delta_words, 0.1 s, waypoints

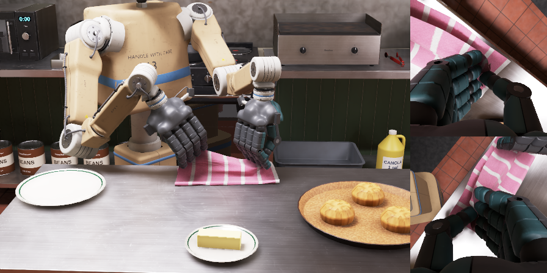R -49 615 1574, 49 87 10, 51 -19 -84, 0, tips 0 -17 180, 43 3 183, 14 3 183, -14 3 183, -43 3 183. L 156 631 1578, -5 100 -1, 83 4 55, 0, tips 0 16 180, 43 -4 184, 14 -4 184, -14 -4 184, -43 -4 184. Camera 1592, 0 34 94, 100 1 0

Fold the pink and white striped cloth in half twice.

R right 1 up 5 near 9 open 1t500522490i500490495m500490495r500490495l500490496 L up 4 near 8 tipright 1t500477489i500510495m500510495r500510495l500510495
